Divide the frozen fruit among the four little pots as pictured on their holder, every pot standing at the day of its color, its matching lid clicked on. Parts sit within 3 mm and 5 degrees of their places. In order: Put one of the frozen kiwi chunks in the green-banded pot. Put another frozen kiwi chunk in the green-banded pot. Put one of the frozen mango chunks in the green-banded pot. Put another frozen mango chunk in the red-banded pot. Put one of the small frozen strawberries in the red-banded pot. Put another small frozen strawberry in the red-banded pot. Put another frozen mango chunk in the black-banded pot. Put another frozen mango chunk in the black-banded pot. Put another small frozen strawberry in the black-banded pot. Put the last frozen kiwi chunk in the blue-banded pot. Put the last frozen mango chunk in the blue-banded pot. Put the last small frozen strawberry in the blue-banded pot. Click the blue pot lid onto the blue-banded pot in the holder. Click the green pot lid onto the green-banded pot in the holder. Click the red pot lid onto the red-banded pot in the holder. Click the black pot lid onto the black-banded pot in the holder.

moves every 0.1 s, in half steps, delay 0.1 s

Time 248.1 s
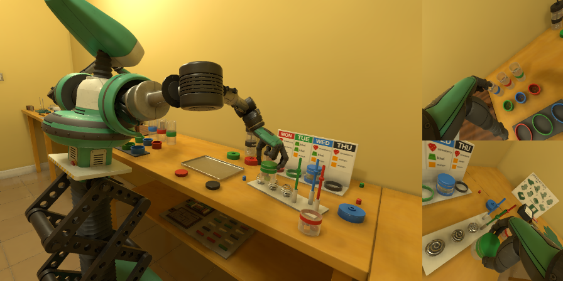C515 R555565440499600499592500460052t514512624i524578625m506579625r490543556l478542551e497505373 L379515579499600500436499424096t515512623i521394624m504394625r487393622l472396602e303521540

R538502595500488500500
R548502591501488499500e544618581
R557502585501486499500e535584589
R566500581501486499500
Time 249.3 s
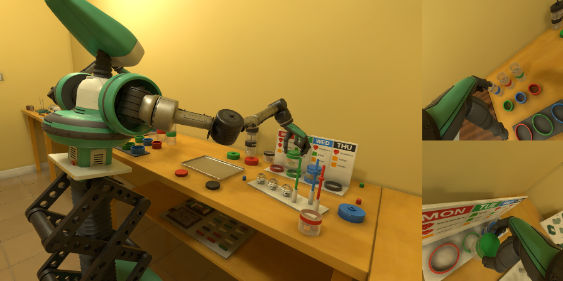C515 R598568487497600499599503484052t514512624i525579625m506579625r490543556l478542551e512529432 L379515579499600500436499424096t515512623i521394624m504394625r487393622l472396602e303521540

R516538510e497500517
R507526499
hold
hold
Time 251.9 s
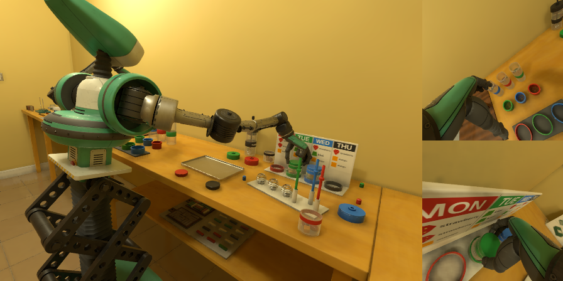C515 R600580488500600499599499484055t514510624i525580625m506580625r490543556l478542551e511532435 L379515579499600499436499424096t515512623i521394624m504394625r487393622l472396602e303521540

R497496500t500499500
R492476500500502500500t500495500i500505500m500505500r500499501l500500501
R480456503500504500500t500491500i499510500m500511500r500498504l500499504
R446454506500510500500t500493500i499508500l500499503
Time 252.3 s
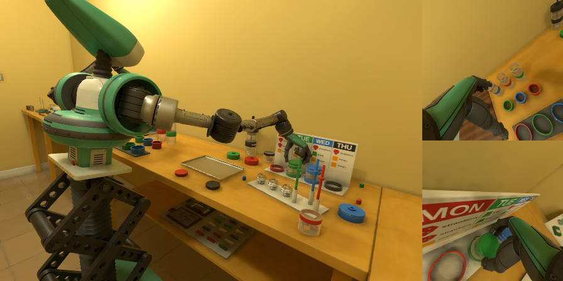C515 R598575488501600499598499482065t514506624i525586625m507586625r490542557l478541552e512531432 L379515580499600499436499424096t515512623i521394624m504394625r487393622l472396602e303521540

R412464508500518500500t501497500m500505500r500498507l501498505
R395474508500522500500l500500503
R393478508500522503500m500498500r500500504l500500503
R391484507500522503500t500501500r500500502l500500502e503494475
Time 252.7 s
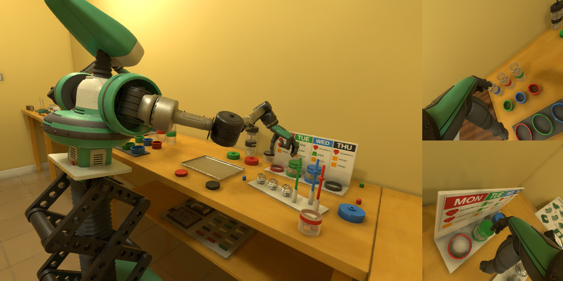C515 R580570490502600500595498470073t515502624i524590625m507591625r490540563l478540556e513532424 L379515579499600499436499424096t515512623i521394624m504394625r487393622l472396602e303521540

R390492506500522503500r500500502l501499503e504482476
R390502500500518503500e504480479
R391510496500514503500e503482480
R391518493e501486482
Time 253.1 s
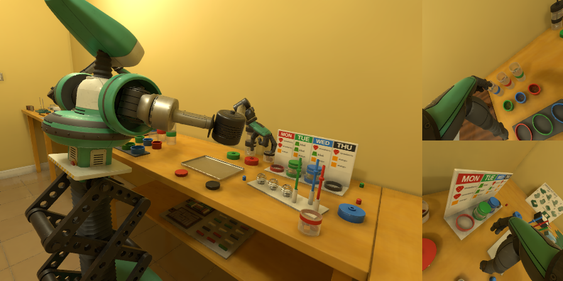C515 R554569490501600500590499456072t515503624i524590625m506590625r490540566l479539559e514529417 L379515580499600499436499424096t515512623i521394624m504394625r487393622l472396602e303521540

R390520494497500503500e501488482
R390520494497494503500e501486487
R390518494500494503500e503480494
R391514493500496503500e504472501
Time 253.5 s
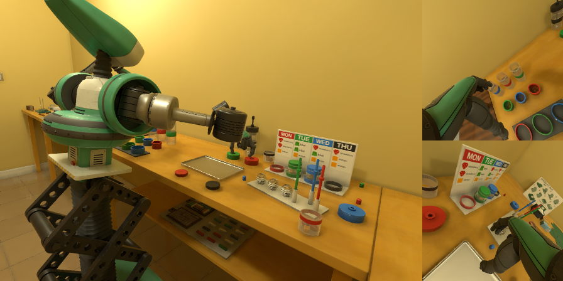C515 R530573489501600500591499458072t515503624i524590625m506590625r490540566l479539560e514526414 L379515580499600499436499424096t515512623i521394624m504394625r487393622l472396602e303521540

R390514491e504472513
R390512491500502503500e503470528
R388514490500508503500e503470540
R391518487500514503500e501468549
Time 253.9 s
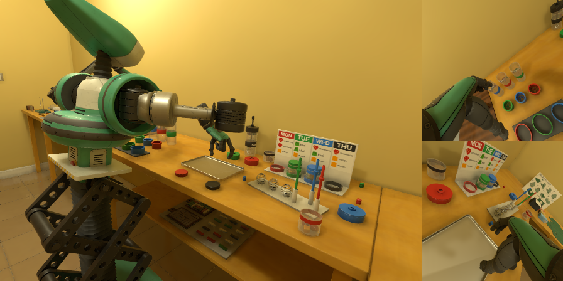C515 R507576487501600500590499456072t515503624i524590625m506590625r490540566l479539560e515519419 L379515579499600500436499424096t515512623i521394624m504394625r487393622l472396602e303521540

R393522483499518501500e497470562
R395526480499524501500e491472574
R400528479499528504500e486470576
R410528480500530503500e483474574
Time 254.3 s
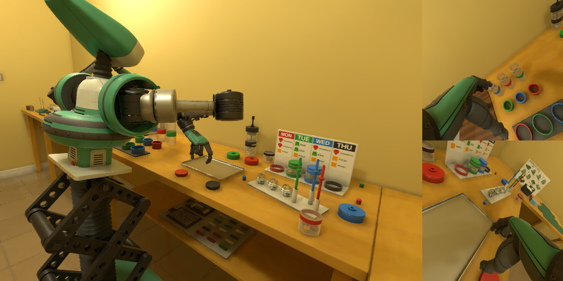C515 R485581483501600500582499442072t515503624i524590625m506590625r490540566l479539560e513513434 L379515579499600500436499424096t515512623i521394624m504394625r487393622l472396602e303521540

R422526482499528501500e480482568
R436524484499524501500e482486555
R449520489499520501500e482486547
R470512493499512501500e489492528
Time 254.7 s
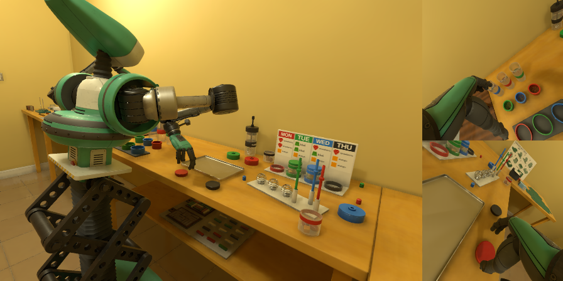C515 R470587479502600500570499428072t515503624i524590625m506590625r490540566l479539560e509510446 L379515580499600500436499424096t515512623i521394624m504394625r487393622l472396602e303521540

hold
hold
hold
R499516501e497492508
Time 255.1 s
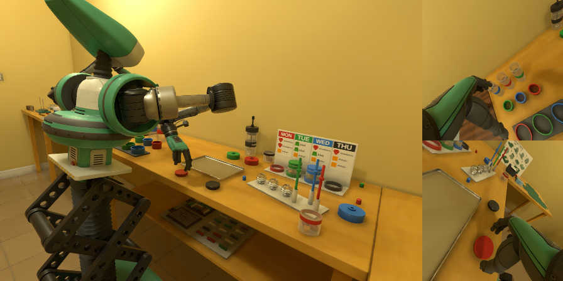C515 R469587479501600499569499427072t515503624i524590625m506590625r490540566l479539560e509509447 L379515579499600500436499424096t515512623i521394624m504394625r487393622l472396602e303521540

R499530501t500504500i500495500m500497500e493490516
R500534500501502501500t500506500i500493500m500495500e493500513
R500532500t500506500m500495500
R500520500t500506500i500494500m500495500
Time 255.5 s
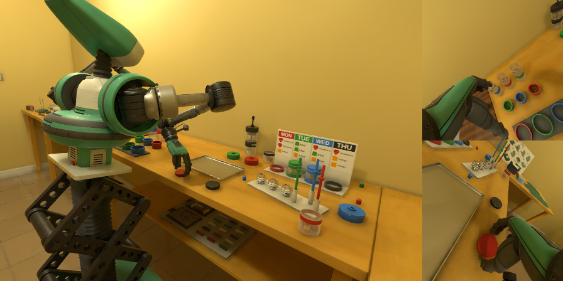C515 R469594479500600500568500427062t515508624i524584625m506586625r490540566l479539560e508509450 L379515580499600499436499424096t515512623i521394624m504394625r487393622l472396602e303521540

Rt500505500i500494500m500495500
Rt500505500i500494500m500495500
Rt500499500i500500501m500495500
Ri500501500m500499500
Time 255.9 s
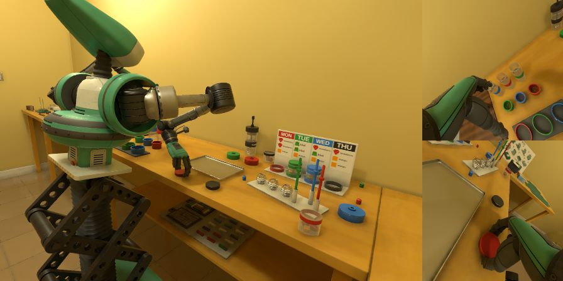C515 R469595479500600500568500427056t515510624i524580625m506581625r490540566l479539560e508510450 L379515579499600499436499424096t515512623i521394624m504394625r487393622l472396602e303521540

Rt501513499i499494499m500496499r500500499l500500499
Rt502528496i499487498m500490498r500500497l500500497
R501496499t502537492i498482497m499485496
R501472499m499484496r500500497l501500497
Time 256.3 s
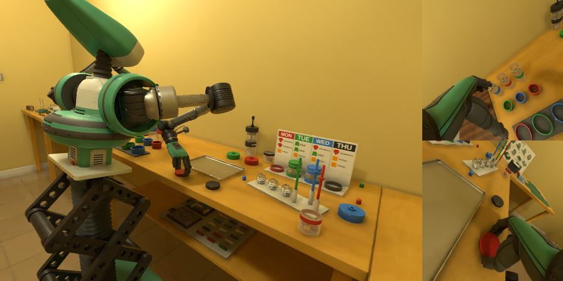C515 R469595479500600500568500427052t515513624i524580625m506580625r491540563l479539557e508510450 L379515580499600499436499424096t515512623i521394624m504394625r487393622l472396602e303521540

R504446496t502535492i498480497m499482496r500500497l501501498
R514432489l501501498e504440467
R527434476t503535491r500500497l500500498e504434453
R545448460t503536491i498482497m500484496l500500498
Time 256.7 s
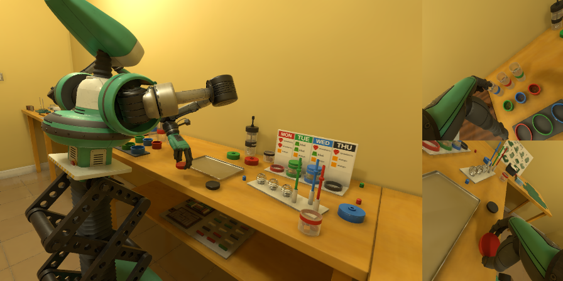C515 R473581476500600500568500427052t515512624i524579625m505579625r491540560l479540555e509499443 L379515580499600500436499424096t515512623i521394624m504394625r487393622l472396602e303521540

R562468446r499500497l500500498
R575484436
R581496431r499501498l500501498
R583500428
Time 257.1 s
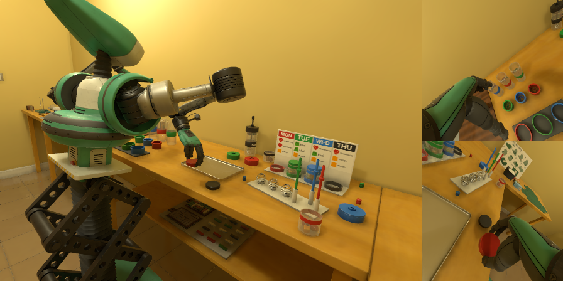C515 R488577463499600500568501427052t515513624i523579625m506580625r490540558l479540552e513499417 L379515579499600499436499424096t515512623i521394624m504394625r487393622l472396602e303521540

R583500428
R583500428499498499500r500502499l500501499
R583502431
R585502429
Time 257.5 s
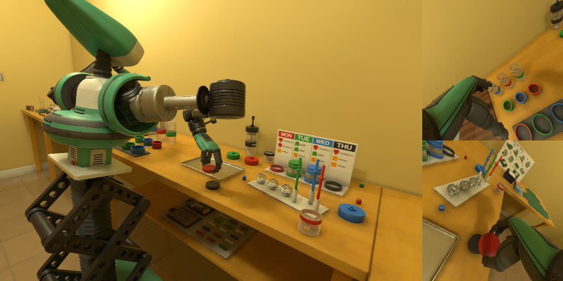C515 R506577448499600500569501427052t515513624i523579625m506580625r490542556l478542551e507511386 L379515579500600499436499424096t515512623i521394624m504394625r487393622l472396602e303521540

R585502427e432572395 Le499500501
R585502424499496499500e431548411
R588500424499492499500e431524425
R588498424499482496500
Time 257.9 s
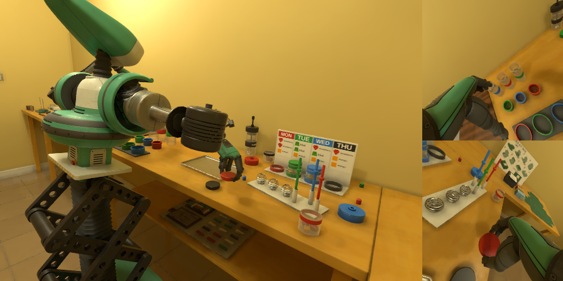C515 R523578432497600500571502430052t515513624i523579625m506580625r490542556l478542551e492523366 L379515579499600499436499424096t515512623i521394624m504394625r487393622l472396602e303521540

R586496428499474496500
R586500425499470496500e432514455
R586500425500470497500e439516465
R586498425500470497500e451508473
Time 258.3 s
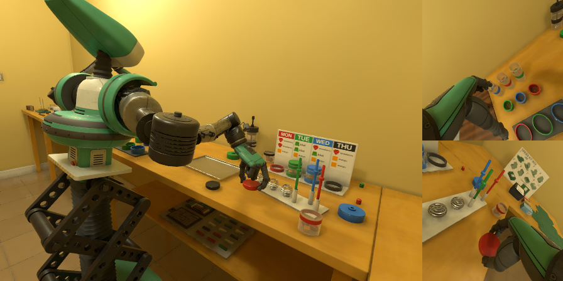C515 R542578417498600500584502446052t515513624i523579625m506580625r490542556l478542551e477526356 L379515579499600499436499424096t515512623i521394624m504394625r487393622l472396602e303521541

R586498425500470497500e463500480
R586500425499470496500e475500489
R586500428500470497500e486504494
R585498429500472497500e496504499
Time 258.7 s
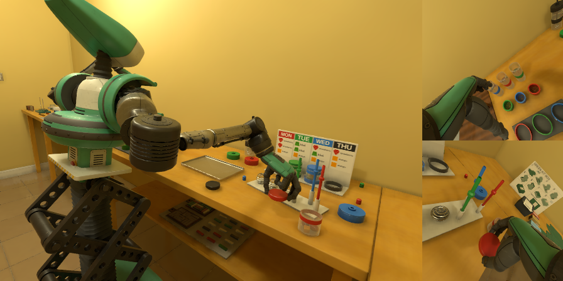C515 R560578401498600500594502466052t515513624i523579625m506580625r490542556l478542551e471527353 L379515579499600500436499424096t515512623i521394624m504394625r487393622l472396602e303521541

R581500431500472497500e504500501
R565500443500478497500e510496504
R548500460499484499500e510496504
R527498479
